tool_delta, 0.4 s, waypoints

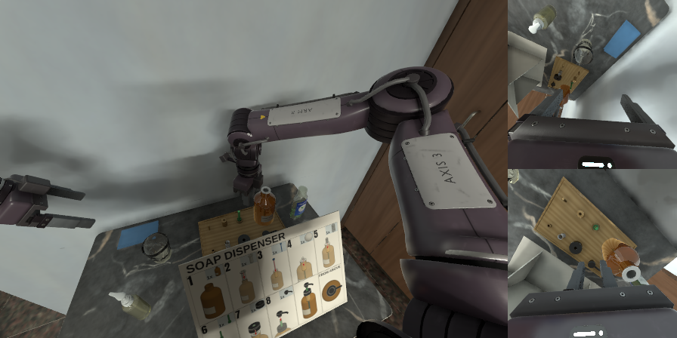R -16 453 405, 1 100 0, 43 -1 90, 28. L -422 340 270, 40 82 41, -72 0 69, 110. Base. Camera 651, 0 62 78, 100 0 0

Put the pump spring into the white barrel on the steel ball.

R541394619500500487503 L500500500 B500500500
